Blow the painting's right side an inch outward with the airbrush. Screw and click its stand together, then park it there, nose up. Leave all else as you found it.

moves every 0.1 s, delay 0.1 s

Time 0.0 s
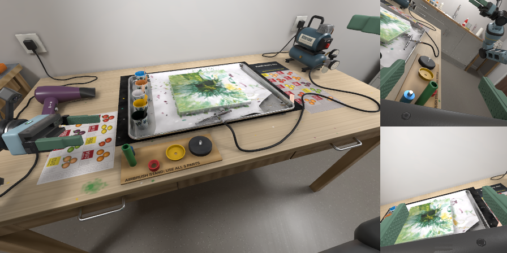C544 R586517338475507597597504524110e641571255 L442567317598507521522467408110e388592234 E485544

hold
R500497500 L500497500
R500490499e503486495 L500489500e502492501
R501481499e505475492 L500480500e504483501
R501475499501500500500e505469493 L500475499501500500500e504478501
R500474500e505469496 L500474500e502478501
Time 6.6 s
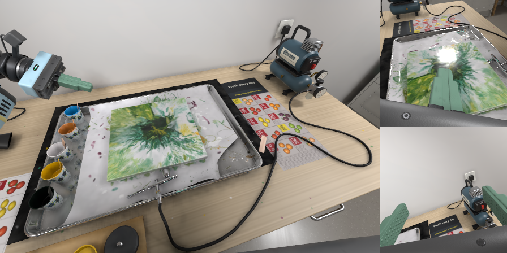C549 R602515328491507599600504509110e645565233 L430568343592540506495526404000e389573268 E494549

hold
hold
hold
hold
R500501501500500501500
R500504501499500504500
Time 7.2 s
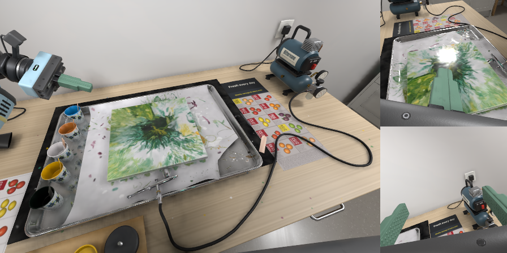C549 R602515328491507599600504509110e645565233 L430568343592540506495526404000e389573268 E494549

R499507502498500506500
R498509503497499509500e498507502
R498511504496499512500e496510505
R497514505495499514500e496511505
R494517506494499516500e495511507
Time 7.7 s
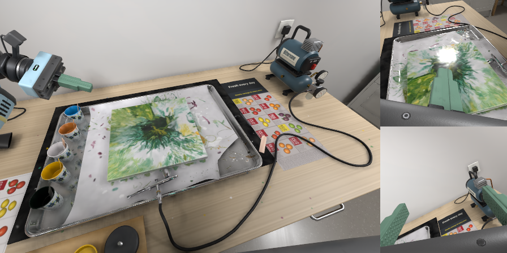C549 R601520330489511599597521509110e644568234 L430568343591540506495526404000e389573268 E494549

R492519507493498519500e493513509
R489520507492498521500e493514509
R486522508490498523500e492515512
R481522509489497525500e491515514
R477523509488497527500e489516516
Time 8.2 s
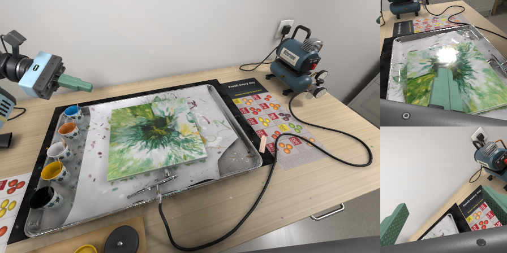C549 R595531334479520596582557506110e640575239 L430568343591540506495526404000e389573268 E494549

R471523509487496527500e487517518
R465522508486495528500e484517521
R460521507484495528500e483515523
R454520506482494528500e482514525
R449517503481494527500e480512528
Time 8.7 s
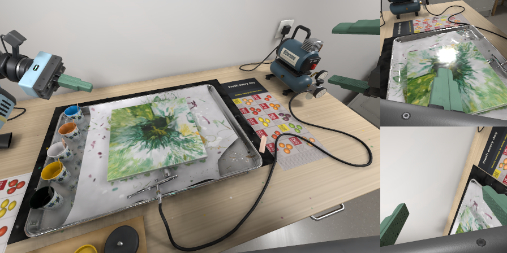C549 R577543338459529586542590490110e633584249 L430568343591540506495526404000e389573268 E494549

R444514500480493526500
R439512497478492524500
R435510493476491522500e475503533
R433507488475491519500e474499534
R432505482475491516500e472496534
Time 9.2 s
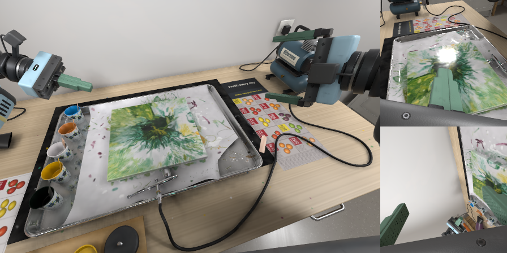C549 R544550337433536565504589454110e620588266 L430568343591540506495526404000e389573268 E494549

R432504477474491513500e471493534
R433504472473491509500e470488535
R435505468474492506500e469486533
R439506464475493502500e469483531
R445508461475495498500e469479530
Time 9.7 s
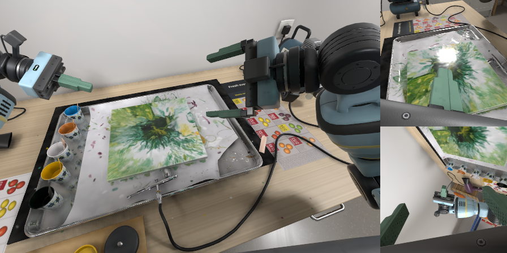C549 R507553322418547533499557418110e603584284 L430568343591540506495526404000e389573268 E494549

R451510459477496494500e469476528
R456512458479497491500e469474525
R462515459481499489500e469472522
R469518460483502487500e471472519
R476521463485504485500e472471516
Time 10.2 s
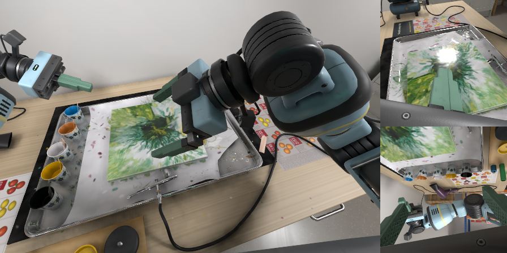C549 R482559300426567507509519402110e586570299 L430568343592540506495526404000e389573268 E494549

R482522467487505484500e473470513
R488523471490507483500e474470511
R493524475493508483500e477471509
R497523479495509484500e478472506
R501522484497510484500e479473504
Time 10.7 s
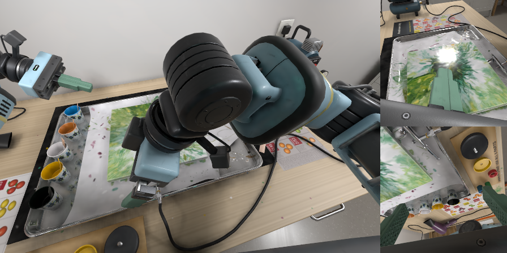C549 R475572283450587500499499400110e571554305 L430568343592540506495526404000e389573268 E494549

R504521488499510485500e479475502
R505520491500510487500e483477501
R507518494501510488500e485479500
R508515497502509489500e486480499
R507513498502508490500e487483499
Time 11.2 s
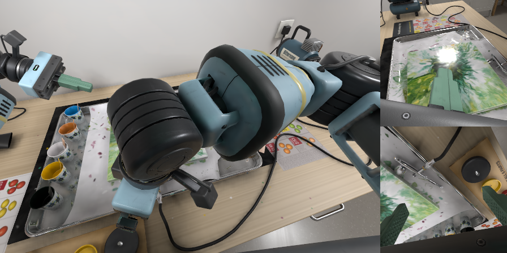C549 R477583278474596507479501402110e561541306 L430568343592540506495526404000e389573268 E494549

R507511499502508492500e488486498
R506509500502507494500e493490499
R506506501502505495500e495491499
R504504501502503496500e495493499
R502502501e497496499
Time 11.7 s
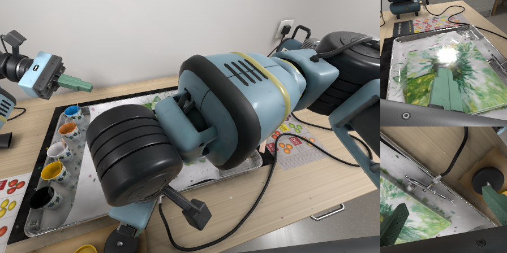C549 R480587278488598513468508406110e556534306 L430568343592540506495526404000e389573268 E494549

hold
hold
hold
R498495513502506501460 L486500501504502503500
R497489528505512502460 L472500503508504506500
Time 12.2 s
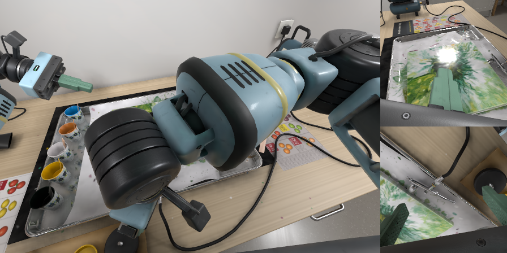C549 R481588278489598514467509406110e555533305 L430568343591540506495527404000e389573268 E494549

R496484537509517504460 L467504505512506509500
R496484538511521507460 L473510508516508511500
R497489526513525509460 L493518511518510512500
R499497508514527511500 L517526514517510513500
R501507484513526512500e480495497 L534530514515509512500
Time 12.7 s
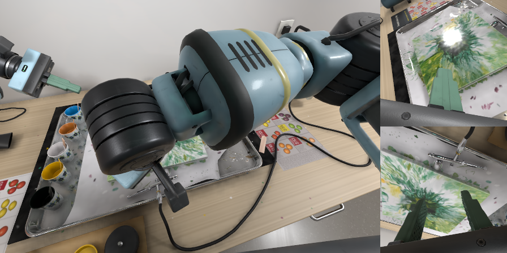C549 R479581295488592536432519429044e557529305 L420574347583555507475548416000e389565271 E494549

R502516468512523513500 L542529512512508510500
R502526470510518510500 L545527511509507507500
R500534483506512507500 L545524511508506506500
R499536499503506504500 L538521508506505505500
R498531508 L529515506504503503500
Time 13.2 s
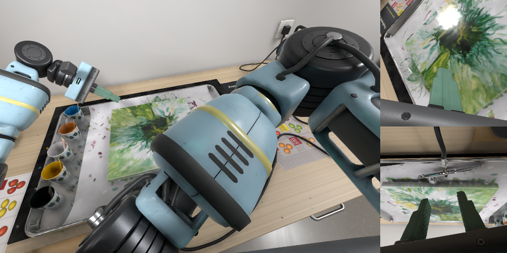C549 R479594284488582556410515459040e543532303 L442588354574566508456558431000e398572275 E494549

R498518508 L516508503
hold
R500501500 L499500500500500500500
Re500496500
hold
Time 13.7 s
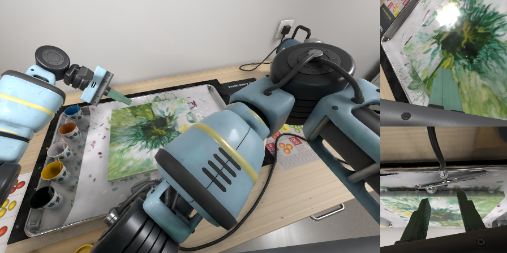C549 R479600286487582557410514459040e543538303 L448591355573568508453558434000e402574277 E494549

hold
R499507503499500500493
R498515506498501500487
R497519507498501501500
R497519507498501501497
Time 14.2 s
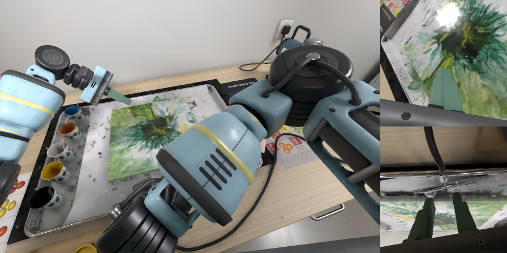C549 R478604288488583555409513460027e543539303 L448591355573568508453558434000e402574276 E494549

R498517506
R498514506499501500500
R498512506
R499509505
R500505503
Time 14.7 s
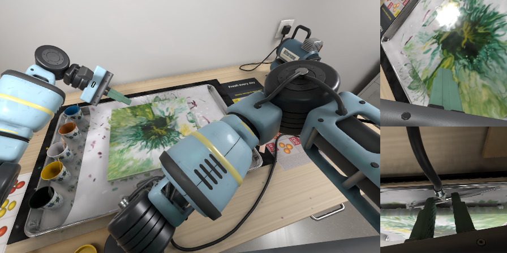C549 R477613291488584554409512461024e544544304 L448591355573568508453558434000e402574276 E494549

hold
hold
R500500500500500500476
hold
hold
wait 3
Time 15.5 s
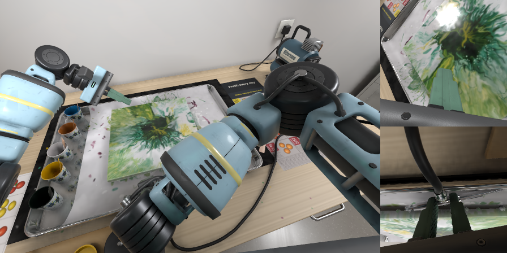C549 R477613292488583554409512461012e544545304 L448591355573568508453558434000e402574276 E494549

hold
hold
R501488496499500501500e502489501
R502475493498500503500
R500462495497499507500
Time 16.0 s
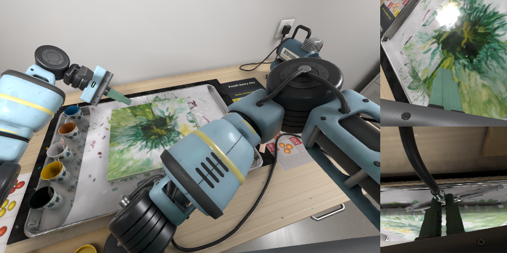C549 R477610290487584553409511461008e545543304 L448591355573568508453558434000e402574276 E494549

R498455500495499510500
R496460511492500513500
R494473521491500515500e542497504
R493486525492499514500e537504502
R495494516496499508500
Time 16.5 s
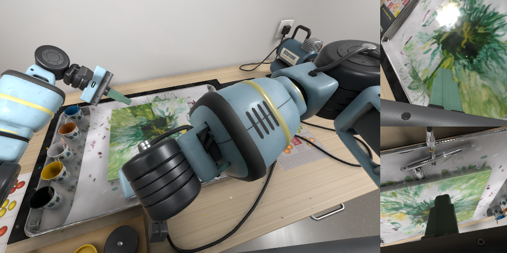C549 R475591296468585542409485460000e560537306 L448591355573568508453558434000e402574276 E494549

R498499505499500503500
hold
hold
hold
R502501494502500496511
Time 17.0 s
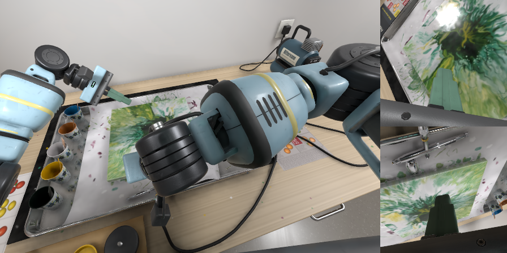C549 R475590298464584540410480460000e565538306 L448591355573568508453558434000e402574276 E494549

R503502488505500491526
R504502484507500488500
R505503482507501487520
R506508482507501486500
R506513484507500488500
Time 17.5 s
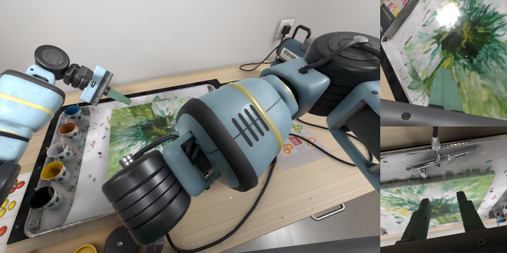C549 R477592291479585549408501460039e554534305 L448591355573568508453558434000e402574276 E494549

R504519490504500493500e479503496
R501523496501500497500e490508499
R500516500
R500505500500500500500
hold
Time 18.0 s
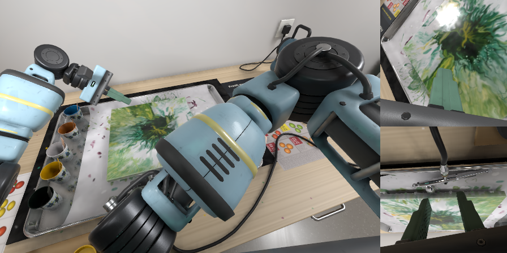C549 R478600287488584553409512460039e544536303 L448591355573568508453558434000e402574276 E494549

hold
R499511501500503499492
R497521502500505497485
R497524502499505497500
R498521503499505498500
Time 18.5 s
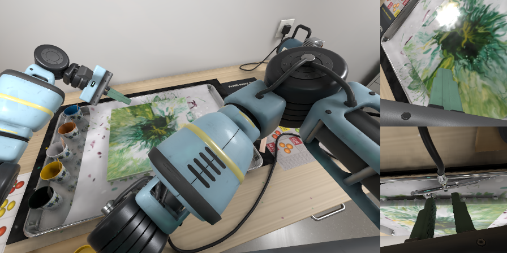C549 R477606287492584554408514464024e542539303 L448591355573568508453558434000e402574276 E494549

R499517505
R499513506500501499500e498504499
R500507504
hold
R500500500
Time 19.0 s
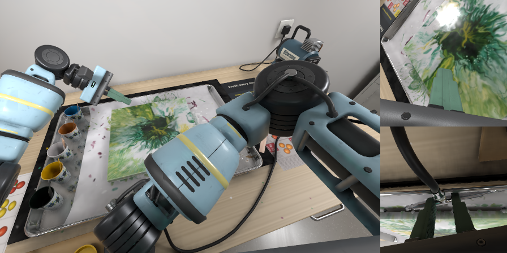C549 R477613290496585553407516468024e539544302 L448591355573568508453558434000e402574277 E494549

R500500500500500500476
hold
hold
hold
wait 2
R500487496500500501500
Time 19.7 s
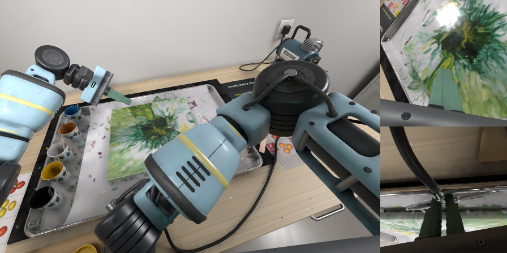C549 R477613290496585553407516468008e539544302 L448591355573568508453558434000e402574276 E494549

R501474492499500503500
R500461495496499508500
R498454501494499512500e530479507
R495460512493499515500
R493473522493498516500
